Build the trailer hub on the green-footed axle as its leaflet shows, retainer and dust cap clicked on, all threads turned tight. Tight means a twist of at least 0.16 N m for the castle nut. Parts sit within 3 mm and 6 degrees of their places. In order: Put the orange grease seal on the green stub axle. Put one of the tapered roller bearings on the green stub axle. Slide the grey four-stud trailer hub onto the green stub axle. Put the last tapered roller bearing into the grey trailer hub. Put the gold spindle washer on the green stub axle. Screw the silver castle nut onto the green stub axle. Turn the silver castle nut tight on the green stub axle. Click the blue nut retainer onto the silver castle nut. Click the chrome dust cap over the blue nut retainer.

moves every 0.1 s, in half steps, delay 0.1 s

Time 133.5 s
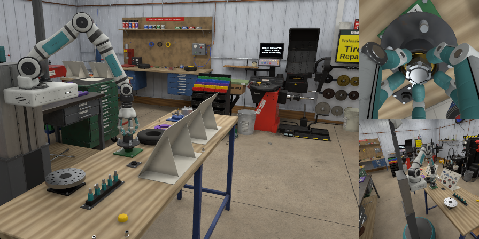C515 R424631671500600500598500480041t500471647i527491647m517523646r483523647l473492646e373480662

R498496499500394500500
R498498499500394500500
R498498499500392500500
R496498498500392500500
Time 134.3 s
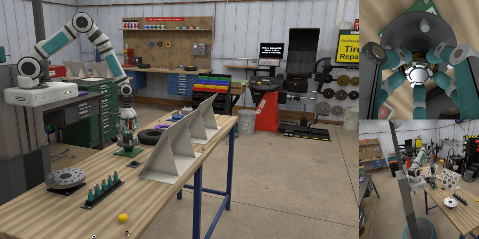C515 R424631671500600500517500599041t500471647i527491647m517523646r484524647l473492646e373480662

R496498498500392500500
R496498498500392500500
R496498498500394500500
R498498499500394500500
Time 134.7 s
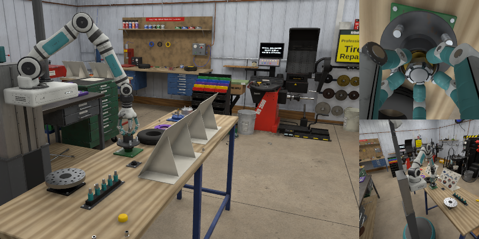C515 R424631671500600500433500574041t500471647i527491647m517523646r484524647l473492646e373480662

R498498499500392500500
R498498499501404498500
R496498498501422498500
R496496498500448500500
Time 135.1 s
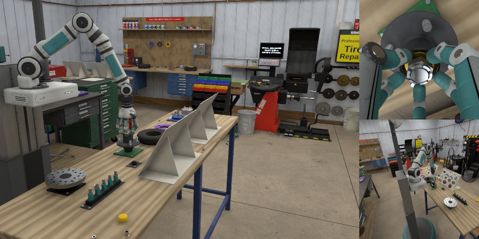C515 R424631671500600500401500513041t500471647i527491647m517523646r484524647l473492646e373480662

hold
R498498499500496500500
hold
Rt500501500i499500500r500499500
R496498498500502500500t500505500i496501500m498497500r502496500l503501500
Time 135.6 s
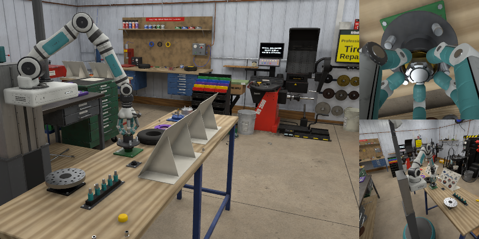C515 R424631671500600500400500503041t500472647i527491647m517523646r483524647l473492646e373480662

R496498498500504500500t500506500i495502500m497497500r503495500l505501500
R496500498500506500500t500506500i495502500m497497500r503495500
R496500498500508500500t500501500i495502500m497496500r504495500l505501500
R496500498500510500500t500500499i499500499r504495499l505502500
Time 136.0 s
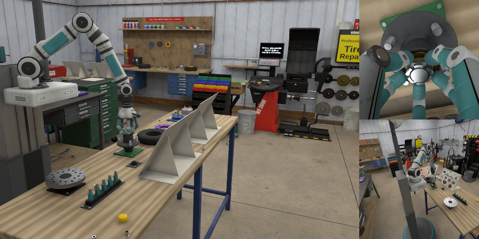C515 R424631671500600500400500507032t500476648i523493647m514520647r486519647l477493647e373480662

R496498498500512500500i500500499m497496500r501499499l500500499
R496498498501520498500t500507497i493502497m497497498r503495497l505501497
R498498499501530498500t500512495i486505494m494492494r507489494l512503494
R498498499500546500500t500516493i481506490m490487490r510484490l519505490
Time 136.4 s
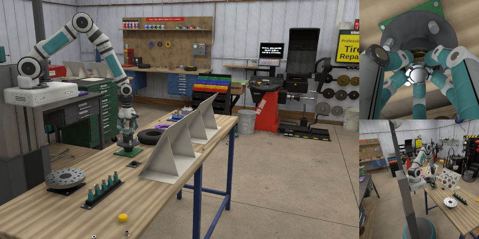C515 R424631671500600500402500519030t500475647i522493646m513518647r487518647l477493646e373480662

R498498499500564500500t500514494i485505492m492489492r509485491l517503492
R498498499500582500500t500511496i488504495m493491495r507487494l514501494
R498496499500596500500r506487493
R498496499500604500500t500513494i485504493m492490493r508485491l517501492
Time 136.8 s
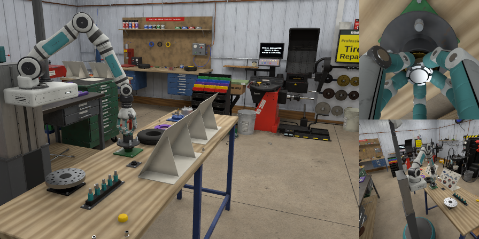C515 R424631671500600500425500566028t500477647i521493646m513517646r488518647l478494646e373480662

R498498499500606500500t500514493i483505491m490488492r509483490l519502491
R498498499500606500500t500515492m490487491r509482489l520502490
R498498499500604500500
R498498499500604500500t500514493l520501490
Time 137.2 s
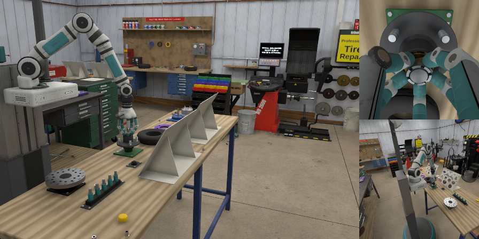C515 R424631671500600500494500600028t500477647i521493646m513517646r488518647l478494646e373480662

R498498499501606498500
R498498499501606498500
R498496499500606500500
R498496499500606500500
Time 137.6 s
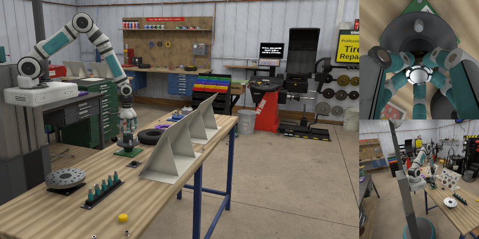C515 R424631671500600500566500575028t500477647i520493646m513517646r488518647l478494646e373480662

R496498498501606498500
R496496498501606498500i483506491m490489492r508483490l520500490
R496496498500606500500
R496498498500606500500
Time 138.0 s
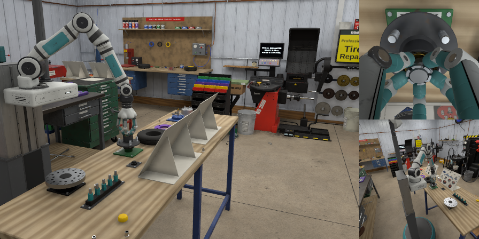C515 R424631671500600500600500505028t500477647i520494646m512517646r488518647l478494646e373480662

R496498498501606498500
R496496498501606498500
R496496498500606500500
R496498498500604500500
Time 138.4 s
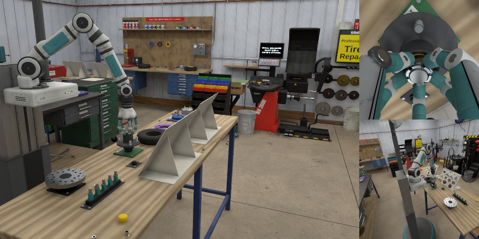C515 R424631671500600500574500432028t500477647i520494646m512517646r487518647l478494646e373480662

R496496498500604500500
R496496498500606500500
R496498498500606500500
R496496498498606499500
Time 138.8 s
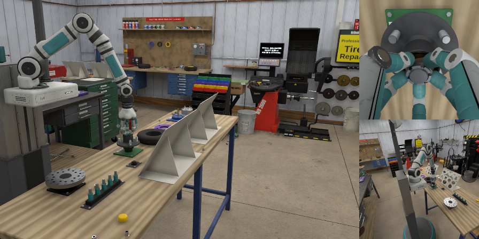C515 R424631671499600500504500400028t500477647i520494646m512517646r487518647l478494646e373480661

R496496500498606499500
R496498500500606500500i484505491l521499489
R498496499500598500500
R498496499500584500500
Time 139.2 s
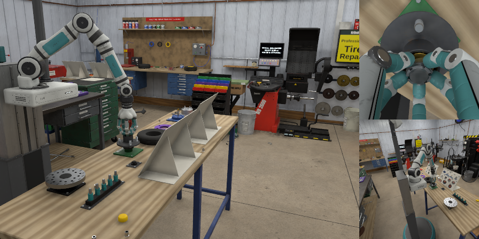C515 R424631670500600500432500427028t500477647i520494646m512517646r487517647l478493646e373480661

R497496501498562499500
R497496501498530499500
R497496501500508500500i485503493m492490494r507484492l519499491
Ri484504491m491489492r508483490l521500489
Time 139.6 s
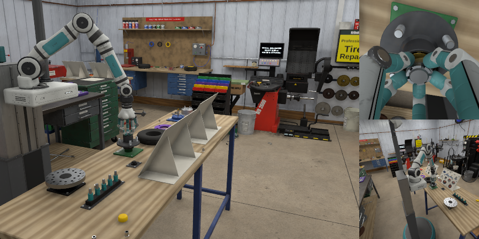C515 R424631671500600500410500456028t500477647i521494646m512518646r487517647l478493646e373480662

hold
R498496499500498500500t500508496i491502496m495494496r505490495l512500495
R498496499500496500500t500501500i499500500m500499500r500499500l501500500
R498494499500492500500t500499500i501500500m500501500r500501500l499500500
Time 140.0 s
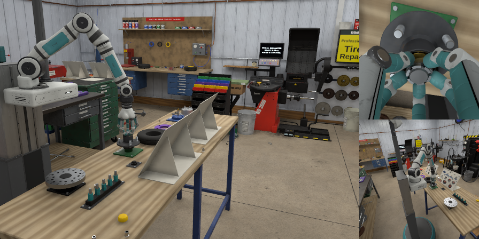C515 R424631671500600500411500455029t500476647i521494647m512518646r487518647l477493647e373480662

R498494499500490500500m500501500
R497496501500480500500t500499499i500499499m500500499r500500499l500499499
R496496500500466500500i500499499m501500499r499500499l499499499
R496496498501448498500t500496500i503498500m503503500r497503500l496498500
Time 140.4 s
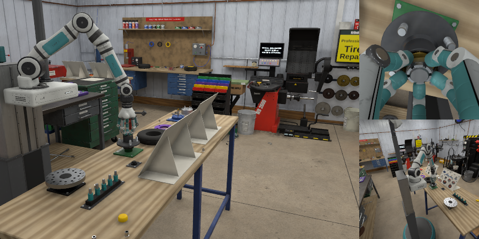C515 R424631671500600500419500442033t500474647i524494647m513520646r486519647l476493646e373480662

R498498499501422498500t500496500i505497499m505504500r496505500
R498498499500404500500t500497500m504504501r497504500
R496498498500398500500i503499500m502502501r499502500
R496498498500396500500i501500501
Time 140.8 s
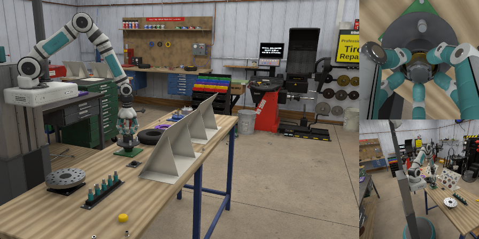C515 R424631671500600500472500404042t500471647i528491646m517524647r483523647l473491647e373480662

R496498498500396500500
R498498499500396500500i499500500
R498498499500396500500
R496498498500396500500
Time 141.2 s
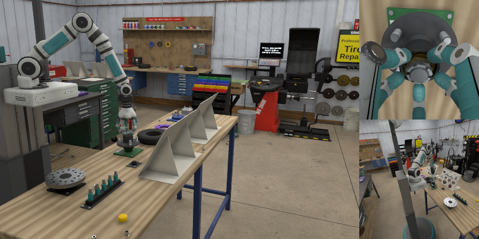C515 R424631671500600500547500412042t500471647i528491647m517524647r483523647l472491647e373480662

R496498498500396500500
R498498499500396500500
R498498499500396500500
R496498498500396500500
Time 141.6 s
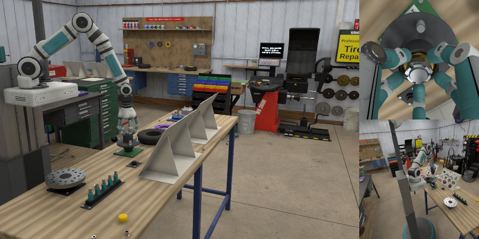C515 R424631671500600500596500471042t500471647i528491647m517524647r483523647l472491647e373480662

R496498498500396500500
R498498499500396500500
R498498499500396500500
R496498498500396500500
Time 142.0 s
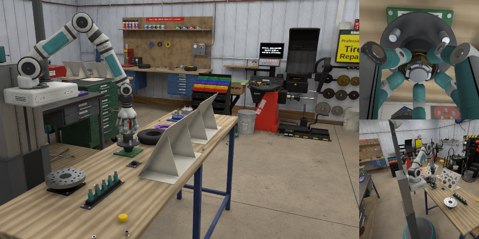C515 R424631671500600500588500547042t500471647i528491647m517524647r483523647l472491647e373480662

R496498498500394500500
R496498498500394500500
R498498499500396500500
R498498499500396500500
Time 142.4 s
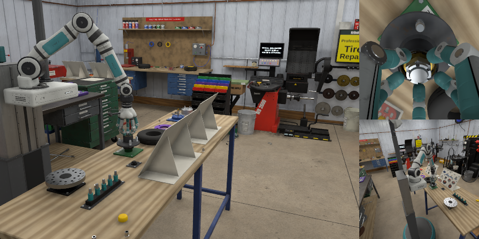C515 R424631671500600500529500596042t500471647i528491647m517524647r483523647l472491647e373480662

R498498499500396500500
R496498498501396498500
R496498498501396498500
R496496498500396500500
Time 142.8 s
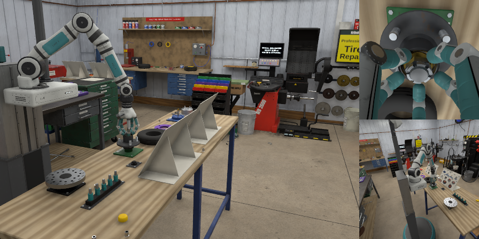C515 R424631671500600500453500588042t500471647i528491647m517524647r483523647l472491647e373480661

R498496499500396500500
R498498499500396500500
R496498498500402500500
R496498498500416500500
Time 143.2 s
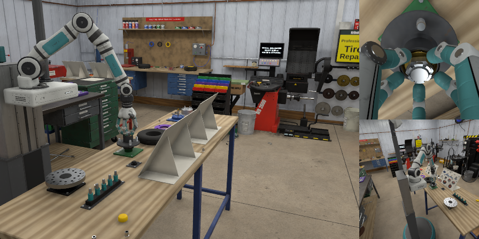C515 R424631671500600500405500531042t500471647i528491647m517524647r483523647l472491647e373480662

R498498499501436498500
R498498499501466498500
hold
hold
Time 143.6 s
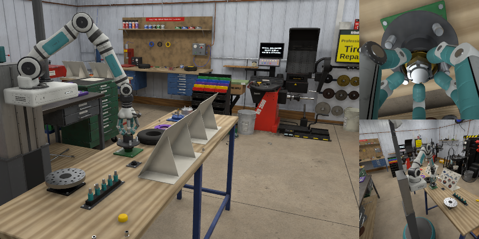C515 R424631671500600500400500502042t500471647i528491647m517524647r483523647l472491647e373480662

R496498498500504500500t500501500m499499500r501499500l501500500
R496500498500506500500t500505500i496501500m497496500r503496500l504501500
R496500498500506500500t500506500i495501500m497495500r503495500l505502500
R498500499500508500500t500506500i495501500m497495500r503495500l505502500
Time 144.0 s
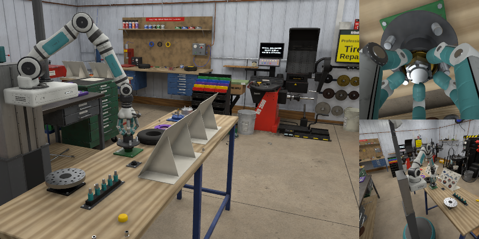C515 R424631671500600500400500506034t500476647i524492647m515521647r485520647l476492647e373480662

R498498499500510500500t500506500i495502500m497495500r504495500l505502500
R498498499500514500500t500506500i495502500m499499500r501499500l505502500
R498498499500524500500t500500499i500501500m499499499l505502500
R496498498500536500500t500505497i495502497m494493496r505494496l505501497
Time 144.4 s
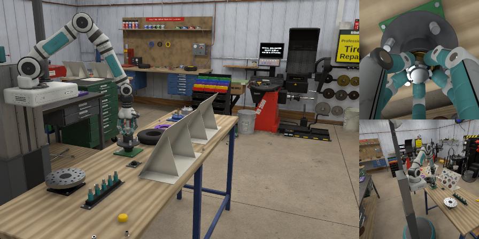C515 R424631671500600500401500517032t500478648i523492648m516521648r486519648l479494648e373480662

R496500498500554500500t500509495i488504493m489486492r509487492l511503493
R496498498500572500500t500514493i481507490m486482489r513483489l517505490
R496498498500588500500t500514493i482507490m486482488l517505490
R496498498501600498500
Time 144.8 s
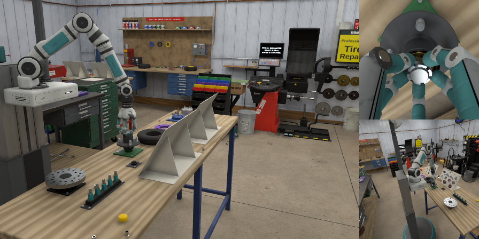C515 R424631671500600500423500563028t500479647i521492646m514519647r487517646l480494646e373480662

R496496498500606500500i483508491m487483489
R496496498500606500500
R496496498500606500500
R496496498500606500500
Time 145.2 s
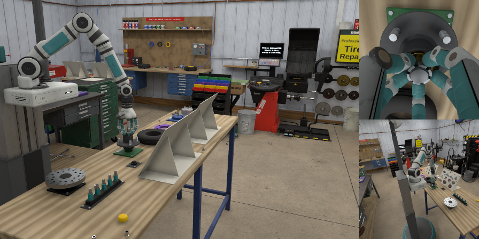C515 R424631671500600500491500600028t500479647i521492646m514519647r487517647l480494646e373480662

R496496498500606500500
R498496499500606500500
R498496499500606500500
R496496498500606500500
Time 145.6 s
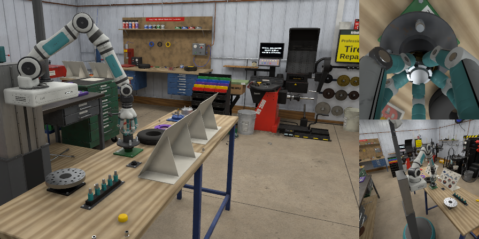C515 R424631671500600500572500570028t500479647i521492646m514519647r487517647l480494646e373480661

R498496499500606500500
R498496499500606500500
R498496499498606499500
R497496501498606499500i483509490r513486490
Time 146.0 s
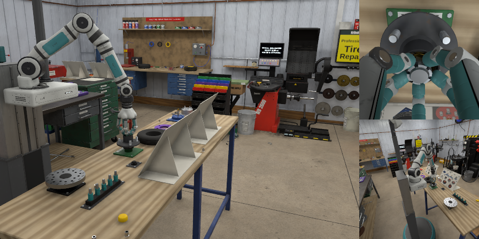C515 R424631671500600500600500507028t500479647i521492646m514519647r487517647l480494646e373480662

R498496499500606500500
R498496499501606498500
R498496499501606498500
R498496499500606500500
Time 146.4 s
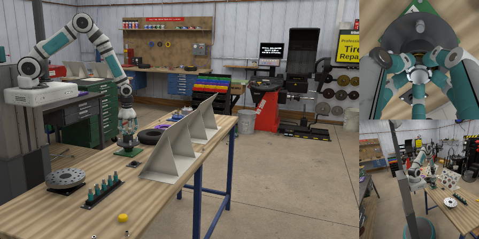C515 R424631671500600500575500434028t500479647i521492646m514519647r487517647l480494646e373480661

R498496499500606500500
R498496499500606500500
R498496499500606500500
R498496499500606500500
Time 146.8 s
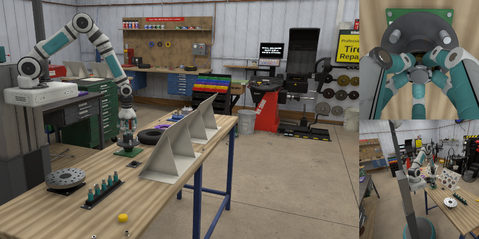C515 R424631671500600500506500400028t500479647i521492646m514519647r487517647l480494646e373480662

R498496499500606500500
R498496499500606500500
R498496499500606500500
R498496499500594500500
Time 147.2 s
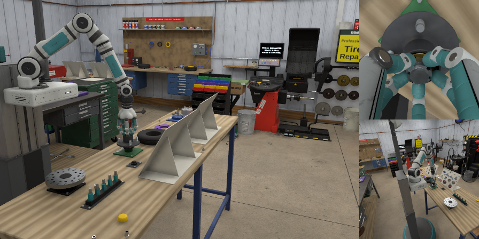C515 R424631671500600500433500426028t500479646i521492646m514519647r487517647l480494646e373481662

R498496499500578500500
R498496499500548500500i484510490m488482489l517504491
R496496498500518500500
hold
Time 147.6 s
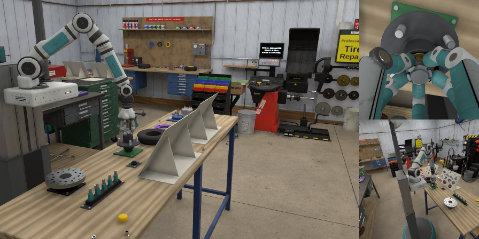C515 R424631671500600500410500456028t500479646i521493646m514519647r487517647l480494646e373481662

hold
R496496498501500498500
Rt500511494i486508491m490484490r512488492l515504492
R498496499500498500500t500505498i494504497m495493497r505495497l506502497
R498494499500496500500t500499500i500500501m500501500r499500500l499500500
